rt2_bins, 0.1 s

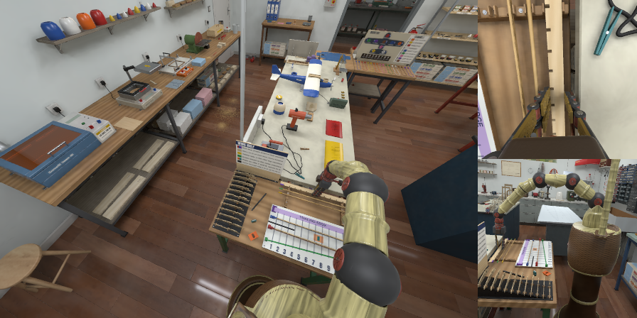R 758 114 40, 0 0 -100, 96 27 0, 29. Base. Camera 45 237 1040, 51 36 -78, 58 -82 0

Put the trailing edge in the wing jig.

0 128 128 133 128 128 128 255 128 128 128
